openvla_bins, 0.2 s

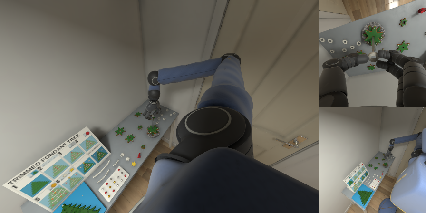R -64 77 892, -11 63 77, -80 41 -45, 18, tips 0 -21 158, 15 20 159, -15 20 160. Base. Head -55 43. Camera 896, 0 -73 -68

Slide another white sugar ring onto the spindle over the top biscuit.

128 137 136 128 128 128 6 128 128 128 128 128 128 128 128 128 128 128 128 128 128
